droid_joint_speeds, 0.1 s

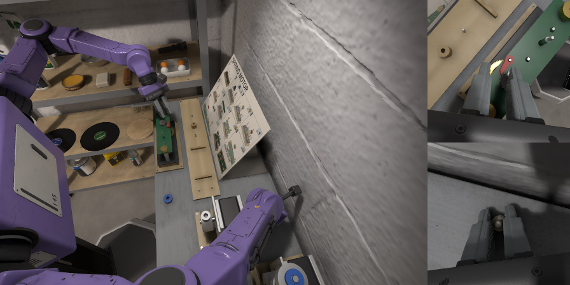R joints 109 35 35 78 94 32 24, 670 -293 18, 47 6 -88, 12 -99 -1, 17. L joints 117 65 58 112 98 68 -59, 487 198 148, 10 -45 -89, -98 -22 0, 22. Torso joints 779. Base. Camera 374 -417 721, 29 54 -79, 87 -49 -2

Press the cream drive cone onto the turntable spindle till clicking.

[0.13, 0.03, 0.00, 0.08, 0.00, 0.09, -0.04, 0.90, 0.20, 0.34, -0.07, 0.08, -0.28, 0.04, 0.57, 0.70, 0.000, 0.000, 0.000, 0.00]
